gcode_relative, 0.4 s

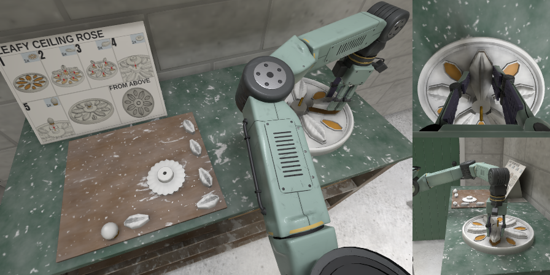R 664 -391 67, 0 1 -100, -95 31 0, 45. Base. Camera 296 145 553, 57 -15 -80, -29 -96 -2

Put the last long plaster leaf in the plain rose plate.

G91 G1 X-0.2 Y-0.2 Z-8.9 A0.0 B0.0 C0.0 S35.8
